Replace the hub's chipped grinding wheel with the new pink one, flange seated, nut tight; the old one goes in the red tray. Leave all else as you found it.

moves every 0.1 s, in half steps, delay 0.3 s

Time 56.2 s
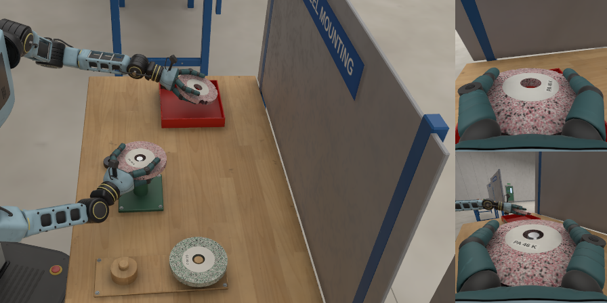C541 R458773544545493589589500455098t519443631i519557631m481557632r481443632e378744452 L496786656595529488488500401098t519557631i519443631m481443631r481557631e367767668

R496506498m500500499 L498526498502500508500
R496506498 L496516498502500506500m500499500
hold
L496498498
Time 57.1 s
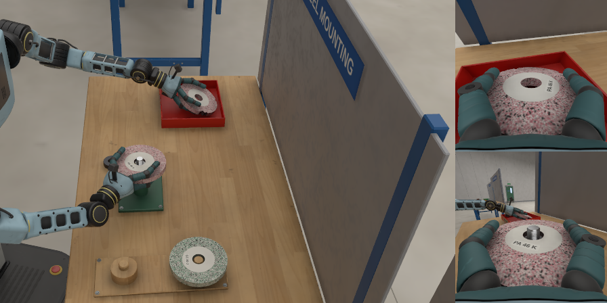C541 R458775544545493589589500455098t519443631i519557631m481557631r481443631e379745452 L497795656592538489488500401098t519557631i519443631m481443631r481557631e370767668

Lt500518494i500486495
Lt500519492i500486495
Rm500500501r500499501 Lt500516492i500488495
Lt500511494i500492497
Li500493497
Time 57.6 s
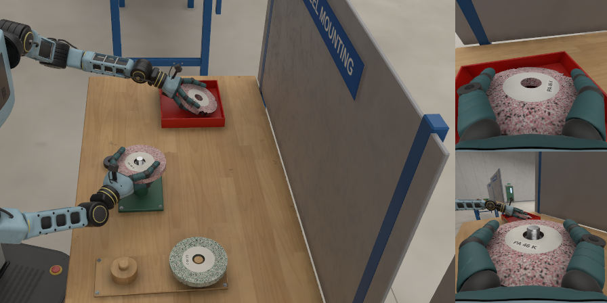C541 R458775544545493589589500455098t519443631i519557631m481557631r481443631e379745452 L497795656592538489488500401112t519575626i519432629m481443631r481557631e370767668

Li500494497
hold
hold
Rr500500499
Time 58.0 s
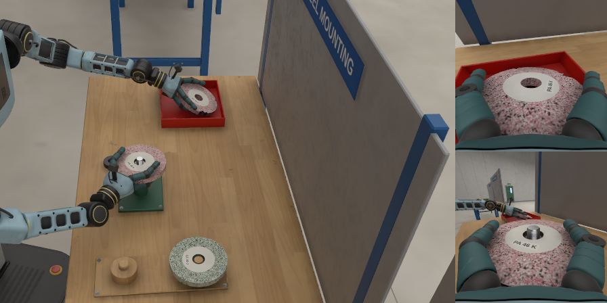C541 R458775544545493589589500455098t519443631i519557631m481557632r481443632e379745452 L497795656592538489488500401112t519586620i519423625m481443631r481557631e370767668

hold
L494492496
Rm500500499 L494490494
hold
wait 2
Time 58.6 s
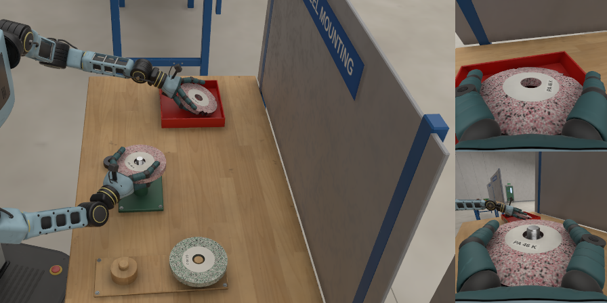C541 R458775544545493589589500455098t519443631i519557631m481557632r481443631e379745452 L497795656592538489488500401112t519586620i519421624m481443631r481557631e370767668

R496506498 L492500498502500512500
R496516498 L486504500504500526500
R496524498 L480508500504500540500
R496528498498500500500 L474508502506500548500
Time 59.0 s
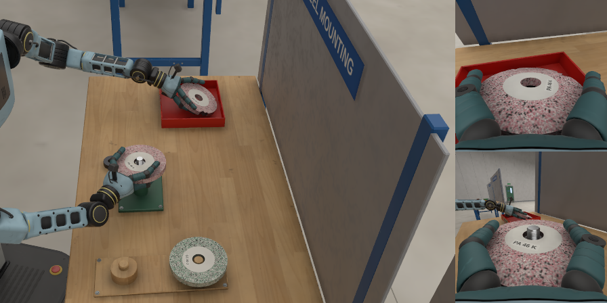C541 R458776544545493589589500455098t519443631i519557631m481557631r481443631e379745453 L497795656591540489488500401112t519586620i519421624m481443631r481557631e370767668

R496526494494500502500 L468504502506500550500
R494520488490502504500 L462500502506500548500i500497499
R486510472490502506500 L458498502504500540500
R476502452 L458496504504500532500i500497499
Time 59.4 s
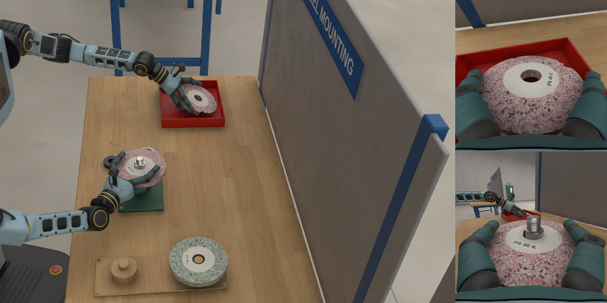C541 R458781544545494589589500455098t519443631i519557631m481557631r481443631e379747454 L493798656578562490488500401112t519586620i519421623m481442631r481558631e373761671

R466500432496500502500 L458498504504500526500i500496497
R460500420 L458498502504500522500m500501500r500499500
R456500414 L462488502502500520500m500501500r500499500
R456498416 L466472502502500518500e502478510
